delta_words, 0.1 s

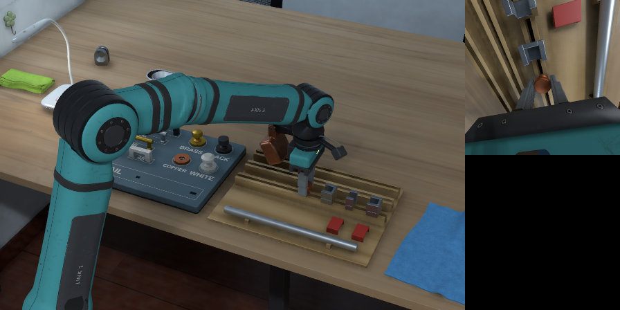R 156 1130 1454, 0 100 0, -43 0 -90, 30. Camera 1935, -1 58 81, 100 2 0

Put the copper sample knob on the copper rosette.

R left 1 up 33 away 1 tipaway 0 close 30
